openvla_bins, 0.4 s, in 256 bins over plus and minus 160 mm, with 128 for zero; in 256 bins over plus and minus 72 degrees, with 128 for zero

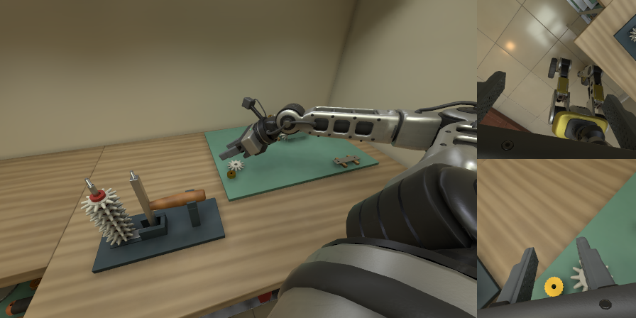R -32 -24 563, -74 34 58, 35 -55 76, 45. L -396 -8 -39, 0 80 60, 70 -43 57, 110. Base. Head -46 37. Camera 1271, 0 -80 -60

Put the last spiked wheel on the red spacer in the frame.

147 128 152 129 122 124 104 128 128 128 128 128 128 255 128 128 128 128 128
